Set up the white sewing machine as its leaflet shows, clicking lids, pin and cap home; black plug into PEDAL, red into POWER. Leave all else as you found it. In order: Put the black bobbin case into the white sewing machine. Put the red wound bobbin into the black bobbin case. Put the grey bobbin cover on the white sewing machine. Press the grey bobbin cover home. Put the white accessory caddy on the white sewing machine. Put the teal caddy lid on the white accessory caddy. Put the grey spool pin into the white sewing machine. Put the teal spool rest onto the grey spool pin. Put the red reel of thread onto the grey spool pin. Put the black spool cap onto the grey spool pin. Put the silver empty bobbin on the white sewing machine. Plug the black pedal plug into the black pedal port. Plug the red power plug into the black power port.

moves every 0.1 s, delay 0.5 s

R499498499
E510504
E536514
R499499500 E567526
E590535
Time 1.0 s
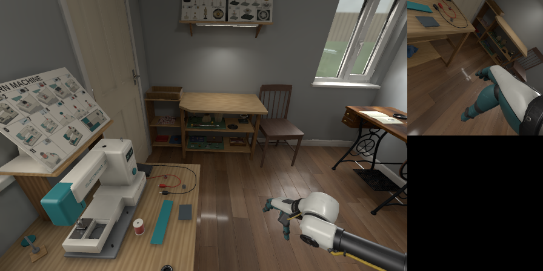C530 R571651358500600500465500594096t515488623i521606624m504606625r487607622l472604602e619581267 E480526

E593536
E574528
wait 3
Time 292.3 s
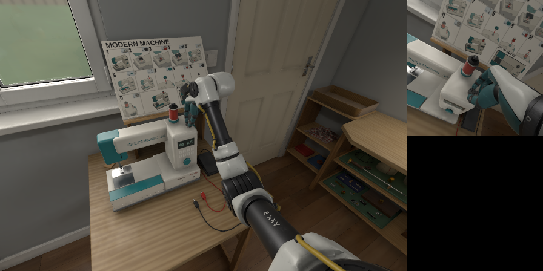C537 R490597402479598494455495589008t517530624i516561625m506544568r490541560l478541555e530599323 E467534

R500501498
R500501498
R500501499
R500501499
hold
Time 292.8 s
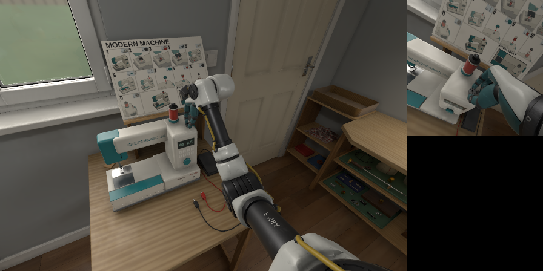C537 R490598402479598494455495589007t516530624i516562626m506544568r490541560l478541555e530600322 E467534

hold
hold
hold
hold
Rt501502499i500498499
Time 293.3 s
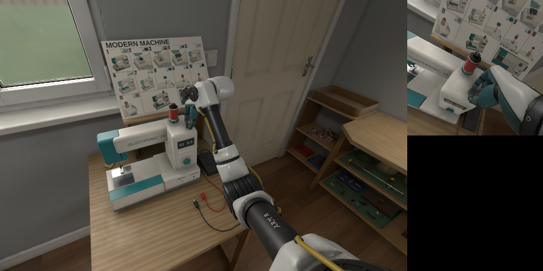C537 R490600402479598494455496589007t515530624i516562626m506544568r490541560l478541555e531600322 E467534

Rt500501500i500499500
R499498498t500498500i500502500
Rt500496500i500504500
Rt500493500i500507500m500500502r500500501l500500501
Rt500495500r500499503l500499502
Rt500498500m500499503r500498503l501498503
Rm500499503r500499503l501499503
R500495499i499500500m500500502r500500502l500500502
R500489499m500500502r500500502
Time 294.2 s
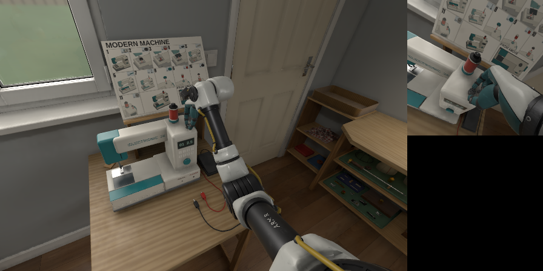C537 R490600402479598494455495589010t515528624i516564626m506544568r490541560l478541555e531600322 E467534

R500485498m500501502r500500502l500500501
R500483498
R500487498
hold
hold
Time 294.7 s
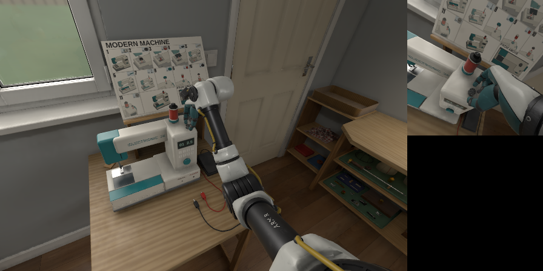C537 R490599402479598494455496589017t515524624i516570626m507543572r490540564l479539559e531600322 E467534

hold
R502496502500499500500
R505495505
hold
hold
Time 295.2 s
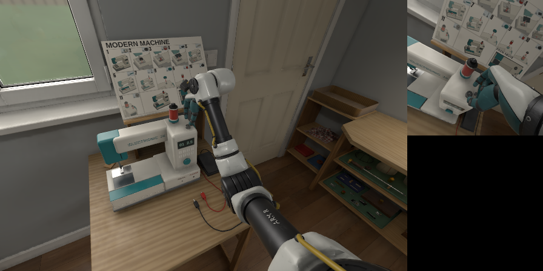C537 R490594402479598494455495589017t515524624i515570626m507543574r490540566l479539559e530597324 E467534

hold
hold
R500498499t500496501i501505501m499500505
R500498499t499485502i502516502m499503521
Rt500473500i505527500m498525542
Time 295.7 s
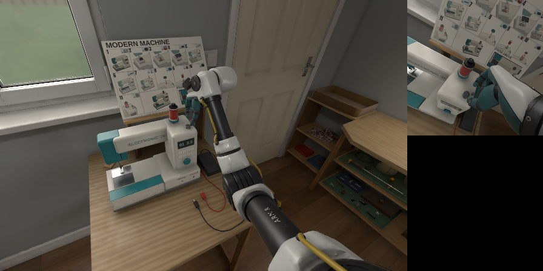C537 R491593403479598494454496589017t515524624i515570626m507543574r490540566l479539559e530596325 E467534

Rt500469498i508529497m498550545
Rt501477497i506521497m500558529
Ri504511498m502538509
Rt500496499m502520500
hold
R501498496501498500500t500505501i500495501m501493500
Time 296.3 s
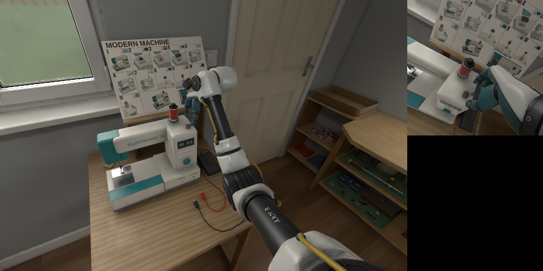C537 R491593404479598494454496589040t515511626i517585628m505547596r490540566l479539559e530596325 E467534

R505496482503493501500t500512501i500487501m500488500
R510496468505487502500t500513501m500488500
R512501466505483502500t500513500m500488500
R512507471505481501500t500512500i501493499m500488500
R511512478504481500500t500513500i500490500m500488500
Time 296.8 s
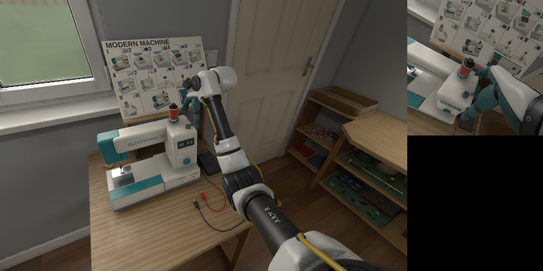C537 R491593404479598494454496589096t515488623i523605625m506605625r490540566l479539559e530596325 E467534

R511515481504481499500t500513500i500489500m500488500
R510517482504481498500t500511500i500489500m500488500
R509518483504481499500t500510500i500489500m500489500
R506522483504482498500t500508500i500490500m500495500
R504526483504482498500t500502500m500497500
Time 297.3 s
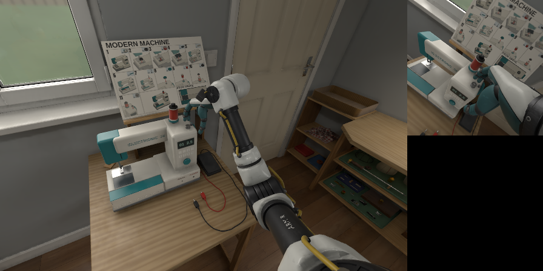C537 R496594392478598497435488575068t515505624i523590626m506587625r490540566l479539560e547602321 E467534

R501529483504482498500t500502500
R500531483504482497500t500503499i500497499m500497499r500501499l500500499
R499531484504482497500t499500500i500499500m500499500r500501500l501500500
R499531483504481497500t500501500
R499530483504482497500l500500501
